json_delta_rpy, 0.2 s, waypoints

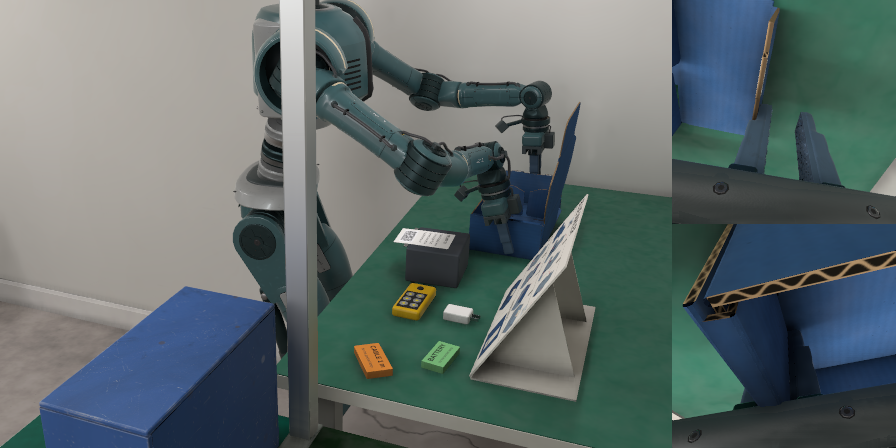R 487 -90 22, 30 -7 -95, 23 97 0, 9. L 556 249 74, 9 -1 -100, 23 97 1, 22. Base. Camera 382 -1747 753, -15 91 -39, 99 17 0

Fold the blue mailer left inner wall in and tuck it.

{"right": {"position": {"x": -0.3, "y": -2.3, "z": -9.4}, "rotation": {"roll": -0.9, "pitch": -2.2, "yaw": 0.2}, "grip": 0.06}, "left": {"position": {"x": -5.2, "y": -11.4, "z": 17.9}, "rotation": {"roll": -0.8, "pitch": -2.1, "yaw": 0.0}, "grip": 0.57}, "base": {"forward": -0.1, "left": 0.0, "turn_left": 0.0}}
